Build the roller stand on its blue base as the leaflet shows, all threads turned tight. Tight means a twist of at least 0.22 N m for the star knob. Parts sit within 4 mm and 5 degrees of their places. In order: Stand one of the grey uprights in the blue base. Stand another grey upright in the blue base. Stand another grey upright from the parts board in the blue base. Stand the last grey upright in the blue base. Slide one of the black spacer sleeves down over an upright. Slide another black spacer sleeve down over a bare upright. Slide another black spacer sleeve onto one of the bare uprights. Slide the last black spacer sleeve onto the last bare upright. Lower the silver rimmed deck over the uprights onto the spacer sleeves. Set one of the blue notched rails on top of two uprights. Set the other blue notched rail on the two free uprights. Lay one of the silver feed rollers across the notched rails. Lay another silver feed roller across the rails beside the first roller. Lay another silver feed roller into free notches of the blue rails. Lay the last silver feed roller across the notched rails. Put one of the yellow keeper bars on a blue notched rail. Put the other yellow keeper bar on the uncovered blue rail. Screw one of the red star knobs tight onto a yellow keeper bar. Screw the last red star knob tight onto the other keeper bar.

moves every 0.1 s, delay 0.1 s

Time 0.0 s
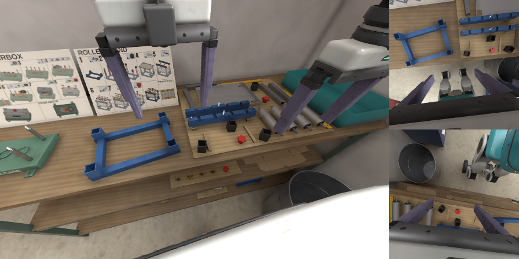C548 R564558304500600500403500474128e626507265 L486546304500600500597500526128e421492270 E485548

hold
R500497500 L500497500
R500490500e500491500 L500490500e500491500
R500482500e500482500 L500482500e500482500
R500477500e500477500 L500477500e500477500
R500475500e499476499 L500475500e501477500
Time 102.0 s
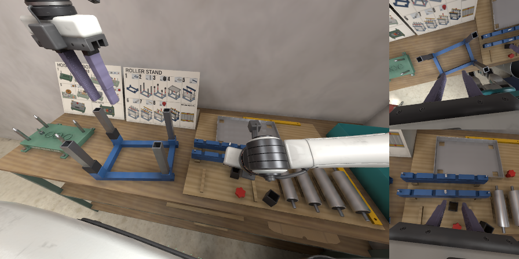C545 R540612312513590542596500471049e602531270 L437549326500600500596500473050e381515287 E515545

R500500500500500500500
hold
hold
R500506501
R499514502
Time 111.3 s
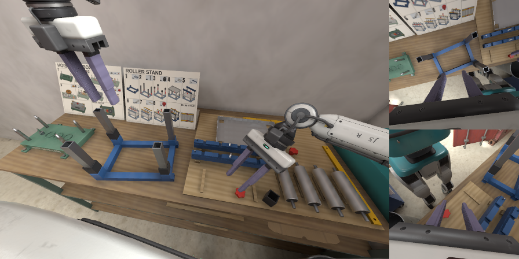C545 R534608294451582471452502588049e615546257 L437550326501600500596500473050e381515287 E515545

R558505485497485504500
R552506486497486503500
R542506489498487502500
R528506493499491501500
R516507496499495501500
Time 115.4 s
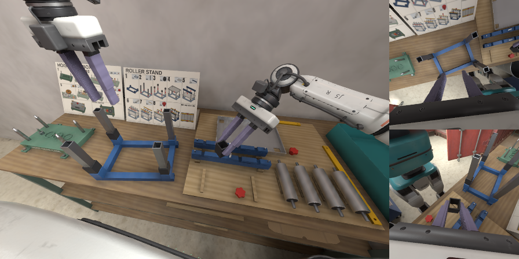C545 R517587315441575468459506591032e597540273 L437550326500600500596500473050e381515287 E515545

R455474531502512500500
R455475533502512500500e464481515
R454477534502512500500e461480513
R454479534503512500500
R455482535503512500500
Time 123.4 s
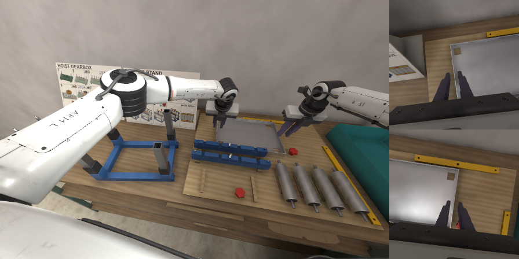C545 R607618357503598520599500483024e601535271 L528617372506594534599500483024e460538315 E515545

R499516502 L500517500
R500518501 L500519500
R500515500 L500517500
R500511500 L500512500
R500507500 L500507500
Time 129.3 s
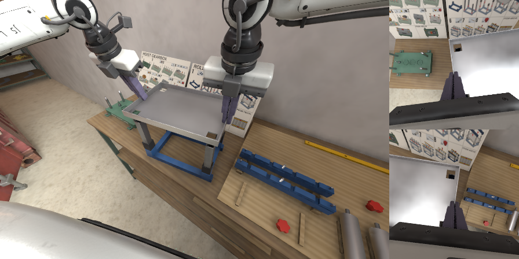C545 R523566324508598519592500460003e577490266 L451566356514594532592500460003e383520291 E515545

R499498500
R499498500501500499500 L499499499
hold
hold
R500503499 L500503499
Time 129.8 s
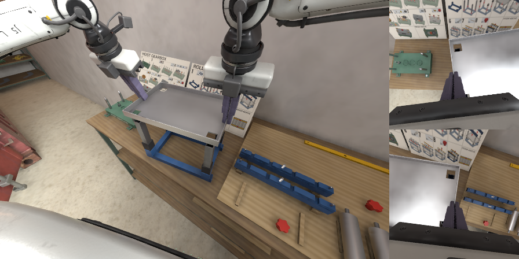C545 R523566324508598519592500460003e577490266 L451566356514594532592500460003e383520291 E515545

R500508499 L499508499
R500509499 L499509499
R500507500 L499507499499499501500
R501504500 L499505498
R501502500
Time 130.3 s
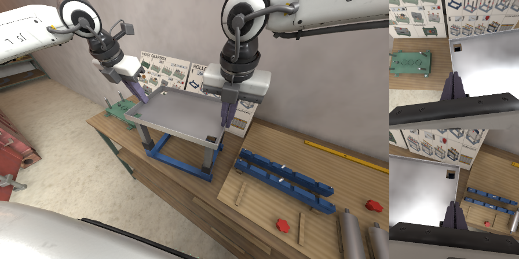C545 R523570324508598519592500460003e577491267 L451570356514594532592500460003e382521291 E515545

L499500499
hold
hold
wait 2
R501500499 L500500500
R501503499 L500503500
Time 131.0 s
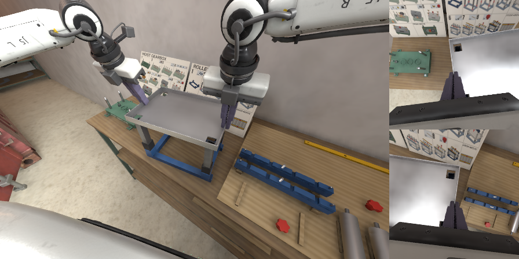C545 R523571324508598518592500460003e577492267 L451571356514594532592500460003e382522291 E515545

R501505499 L500505499
R501506499 L500507499
R501508499 L499509499
R501512500 L499512499
R501520500 L499520500
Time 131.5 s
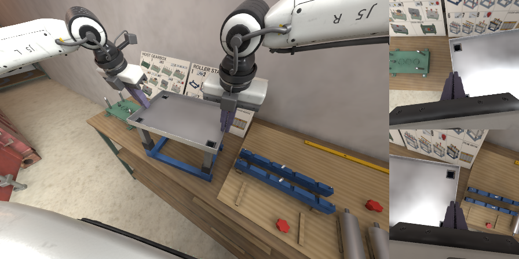C545 R523575324508598518592500460003e577493268 L451575356514594532592500460003e382523291 E515545

R500528500 L499528500
R500533500 L499533500
R501533499 L499534499
R501533499 L499533499
R501531499 L499530499e500504501
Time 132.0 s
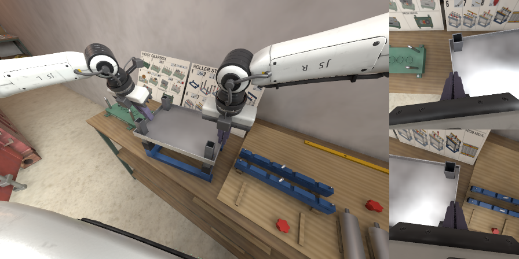C545 R523592324508598519592500460003e577499272 L451592356514594532592500460003e381528291 E515545

R501524499 L499523499
R501515499 L499514499
R501507499 L499507499
R500503500 L499503500
hold
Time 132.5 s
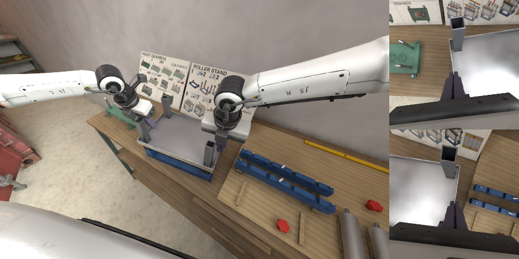C545 R523602324508598519592500460003e576504276 L451602356514594532592500460003e381530291 E515545

hold
R500499500 L500499500
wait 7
R500500500500500500513 L500500500500500500513
hold
hold
hold
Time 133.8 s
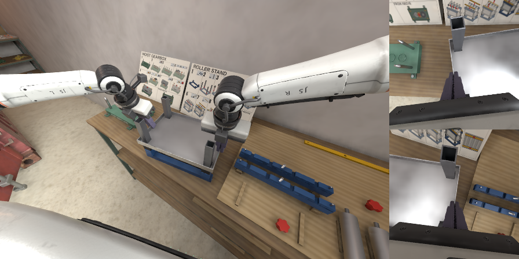C545 R523602324508598519592500460003e576504276 L451602356514594532592500460013e381530292 E515545

L500500499
hold
R500498500 L500498500
R501492500 L499492500
R501484500501500500500 L499485500
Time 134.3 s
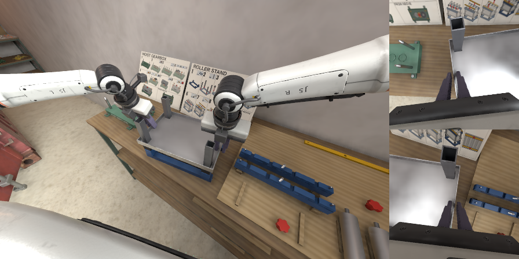C545 R523601324508598519592500460016e576504276 L451601356513594532592500460016e381530291 E515545

R500474500 L500475500
R501470499500501501526 L500465499499500500500
R504477499499506504500 L498457495497499499500
R509488497498511506500 L496453489495498499500
R518498495496517510500 L492451480493498499500
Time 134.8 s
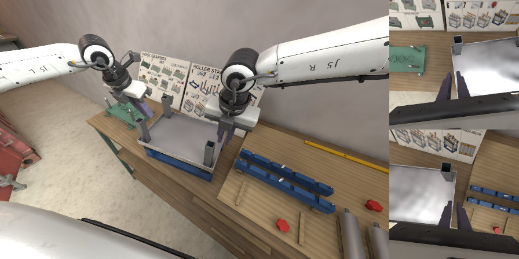C545 R524589323506598518589503455016e579499272 L450583355514595529592498461016e381527290 E515545

R526505493496522513500 L488452471491498499500e496485491
R531509492496524514500 L484456463489497501500
R532509492495524514500 L481460458488496504500
R532509492495524514500 L479464458487495507500
R533510492495525514500 L480468462487495509500
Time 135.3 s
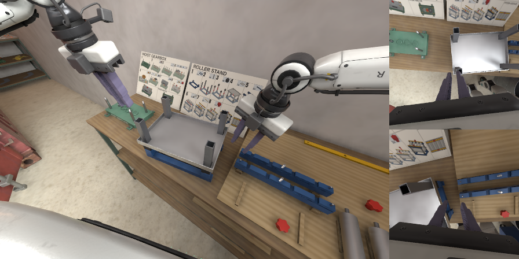C545 R540592320487598512560517422042e598504264 L442559336511599513594494467016e378520286 E515545

R533509493495525514500 L487475474490496508500
R533509493496524514500 L493483486493497506500
R533508494496524514500e530514466 L497492494
R534507494495524514500
R533506494495524514500
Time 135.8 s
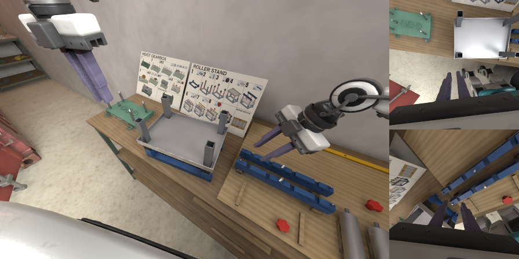C545 R558597316466593515512520403042e618512247 L437549326501600500596499473016e381515287 E515545

R533506494496525514500
R533506495496525514500
R532507495495524514500
R529507496496522513500e512523469
R523507498497518510500
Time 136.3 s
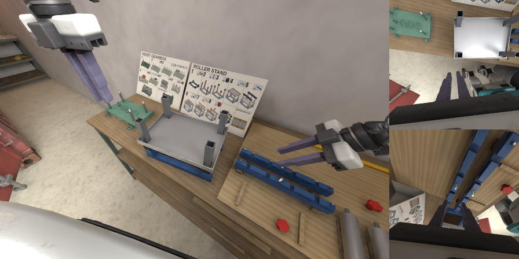C545 R576600313452583526463508408042e629523228 L437549326501600500596499473016e381515287 E515545

R515507498497513507500
R507506499498508504500
R503504500499504502500
R500503500
hold
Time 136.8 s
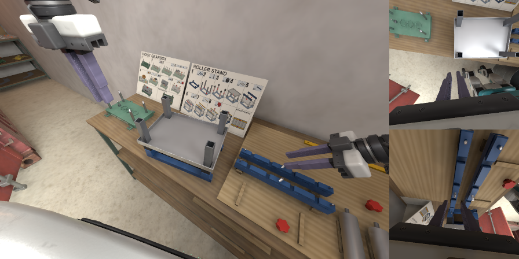C545 R582604312449579533446500416042e631529220 L437549326500600500596500473016e381515287 E515545

R500500500500500500500
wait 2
R500501500
R500506501501500500500
R500512501
R500520501
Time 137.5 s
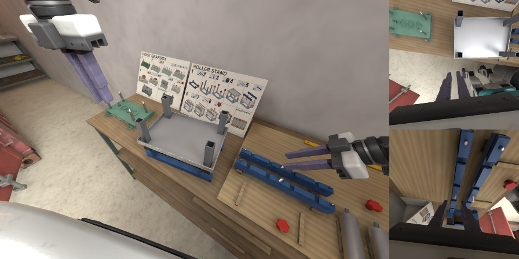C545 R582606313448579533446500416042e632530220 L437549326500600500596500473016e381515287 E515545

R500525501
R500527500
R500525500
R501519500
R500512500
